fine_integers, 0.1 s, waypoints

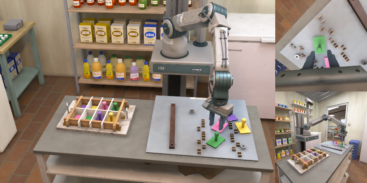R 663 213 103, 0 0 -100, -58 -81 0, 36. Base. Camera 1835 68 1009, -83 -14 -54, -14 99 -3
66261,21307,10280,29865,-9622,-18,3607,0,0,0

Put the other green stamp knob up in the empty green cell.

66506,21846,9163,29902,-9725,-79,3607,17,1,-10
